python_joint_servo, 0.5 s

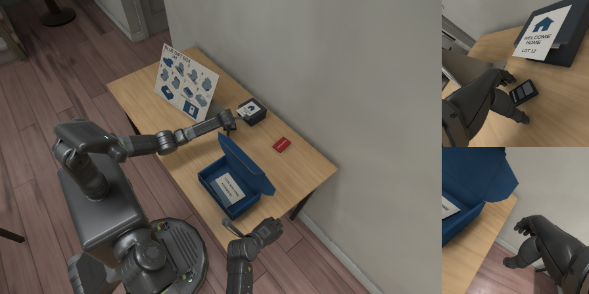R joints 48 84 -58 134 37 -51 60, 424 -304 123, 20 3 -98, 97 11 21, 73, tips 15 3 124, 21 91 125, 4 91 125, -12 91 121, -27 92 108. L joints 53 7 -21 57 -16 -90 69, 646 272 15, 0 1 -100, -50 -86 -1, 91, tips 15 8 124, 21 -95 125, 4 -102 125, -13 -100 122, -28 -101 104. Torso joints 264. Base. Camera 146 -445 1091, 30 48 -83, 83 -55 -1
right.servo_j([0.835, 1.471, -1.011, 2.330, 0.640, -0.882, 1.039])
right.gripper.move(0.073)
right.move_thumb(0.015, 0.003, 0.124)
right.move_index(0.021, 0.091, 0.125)
right.move_middle(0.004, 0.091, 0.125)
right.move_ring(-0.012, 0.091, 0.121)
right.move_little(-0.027, 0.092, 0.108)
left.servo_j([0.919, 0.114, -0.364, 0.998, -0.275, -1.578, 1.213])
left.gripper.move(0.091)
left.move_thumb(0.015, 0.008, 0.124)
left.move_index(0.021, -0.095, 0.125)
left.move_middle(0.004, -0.102, 0.125)
left.move_ring(-0.013, -0.100, 0.122)
left.move_little(-0.028, -0.101, 0.104)
torso.move(0.264)
base.move(0.000, 0.000, 0.000)

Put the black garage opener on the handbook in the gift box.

right.move_thumb(0.015, 0.004, 0.124)
right.move_ring(-0.012, 0.090, 0.122)
left.gripper.move(0.074)
left.move_thumb(0.015, -0.001, 0.125)
left.move_index(0.021, -0.085, 0.125)
left.move_middle(0.004, -0.092, 0.125)
left.move_ring(-0.012, -0.091, 0.122)
left.move_little(-0.028, -0.098, 0.105)
